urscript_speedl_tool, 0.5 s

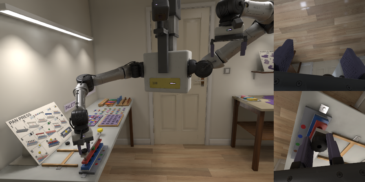R -289 428 700, 0 100 0, -88 0 -47, 29. L 365 -14 631, 0 100 0, -90 0 44, 94. Base. Camera 1333, -1 19 98, 100 5 0

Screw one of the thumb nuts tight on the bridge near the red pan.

speedl(in_tool([0.000, 0.001, 0.000, 0.00, -0.01, 2.10]), a=5) # right
rq_move(199) # right
speedl(in_tool([0.000, 0.000, 0.000, 0.00, 0.00, 0.00]), a=5) # left
rq_move(0) # left
set_base([0.000, 0.000, 0.000])
